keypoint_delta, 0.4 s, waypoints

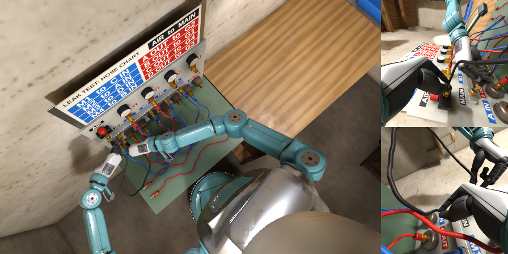R -269 1080 175, -51 82 24, -84 -41 -36, 0, tips 10 40 124, 17 50 125, 6 46 62. L -310 967 159, -18 66 73, -67 46 -58, 0, tips 14 -38 125, 16 -56 126, 7 -45 63. Base. Camera 2104, 0 97 25, 100 0 0

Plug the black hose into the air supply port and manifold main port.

R494494502500500501500500501t505511497i501492497m500500500 L493501506500499501500499501t503476490i504524489m500500500 B500500500
